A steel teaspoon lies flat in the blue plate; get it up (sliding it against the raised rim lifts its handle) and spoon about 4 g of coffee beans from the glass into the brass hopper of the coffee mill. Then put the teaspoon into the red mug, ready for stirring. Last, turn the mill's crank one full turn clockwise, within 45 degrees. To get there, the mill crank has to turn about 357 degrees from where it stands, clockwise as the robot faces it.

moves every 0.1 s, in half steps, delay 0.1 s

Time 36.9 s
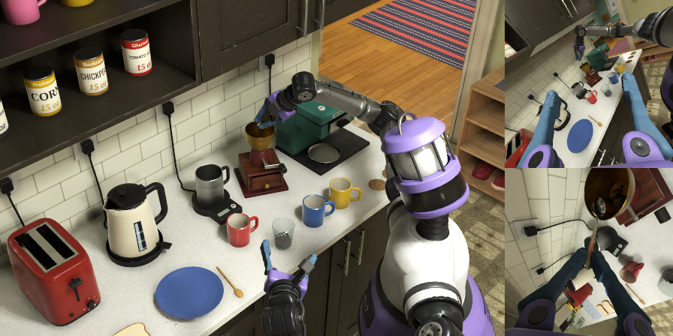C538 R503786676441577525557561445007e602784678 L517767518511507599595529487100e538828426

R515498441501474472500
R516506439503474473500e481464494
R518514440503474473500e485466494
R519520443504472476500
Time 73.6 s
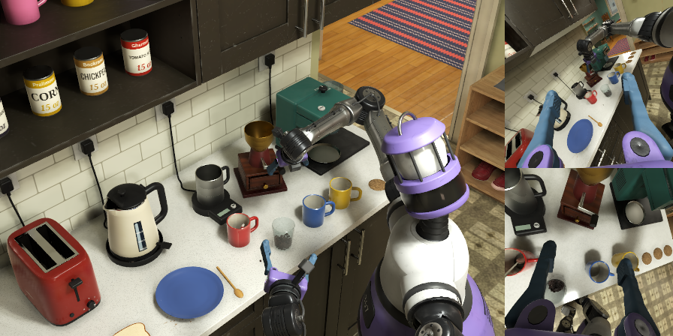C538 R524809651494581558596489525100e585769674 L518767518511507599595529487100e538828426

hold
hold
hold
hold
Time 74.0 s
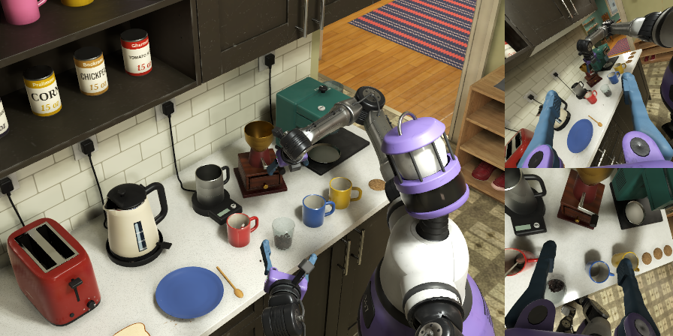C538 R524809651494581558596489525100e585769674 L517767518511507599595529487100e538828426

done
